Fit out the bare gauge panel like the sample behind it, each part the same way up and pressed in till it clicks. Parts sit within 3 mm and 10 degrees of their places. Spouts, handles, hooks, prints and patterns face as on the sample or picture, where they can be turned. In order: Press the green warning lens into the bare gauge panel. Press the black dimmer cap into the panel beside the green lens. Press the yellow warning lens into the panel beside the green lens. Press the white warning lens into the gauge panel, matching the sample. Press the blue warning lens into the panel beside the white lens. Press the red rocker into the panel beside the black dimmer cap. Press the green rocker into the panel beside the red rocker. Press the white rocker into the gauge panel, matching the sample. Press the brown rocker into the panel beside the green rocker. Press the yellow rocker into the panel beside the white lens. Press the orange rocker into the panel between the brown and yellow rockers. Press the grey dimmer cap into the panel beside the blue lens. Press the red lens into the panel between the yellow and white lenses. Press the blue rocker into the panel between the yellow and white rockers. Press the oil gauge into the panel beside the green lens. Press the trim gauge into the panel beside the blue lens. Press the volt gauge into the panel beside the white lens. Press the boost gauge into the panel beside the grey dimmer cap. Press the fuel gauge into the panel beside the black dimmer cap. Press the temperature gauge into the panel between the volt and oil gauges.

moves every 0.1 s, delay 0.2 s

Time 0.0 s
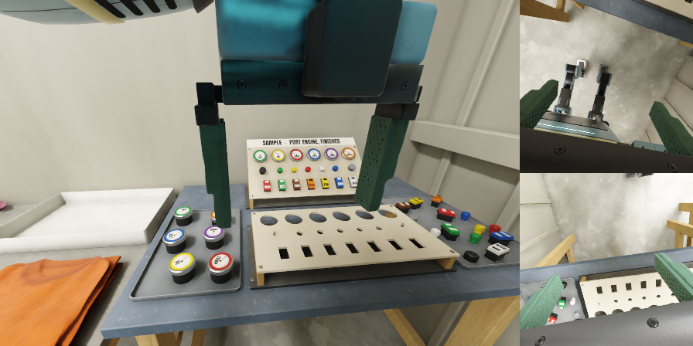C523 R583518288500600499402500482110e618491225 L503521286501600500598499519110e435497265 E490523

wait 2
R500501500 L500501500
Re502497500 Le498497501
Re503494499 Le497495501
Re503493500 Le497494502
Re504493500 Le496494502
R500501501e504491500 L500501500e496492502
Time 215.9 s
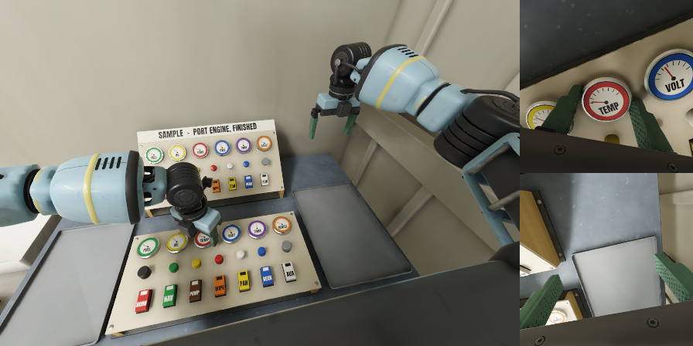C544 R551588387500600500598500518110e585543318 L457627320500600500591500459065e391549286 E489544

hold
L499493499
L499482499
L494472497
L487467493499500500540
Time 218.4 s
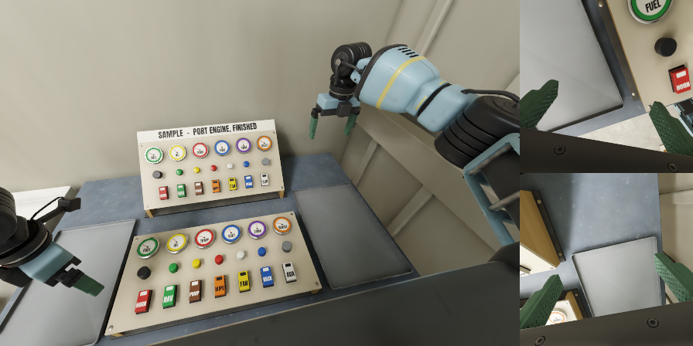C544 R551588386500600500598500518110e585543318 L400610289500600499591500459110e353544229 E489544

hold
hold
hold
hold
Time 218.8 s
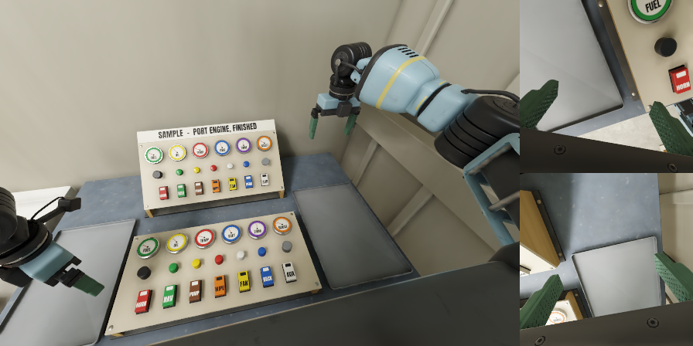C544 R551588386500600500598500518110e585543318 L400610289500600499591500459110e353544229 E489544

hold
hold
hold
hold
hold
hold
L499500500
done
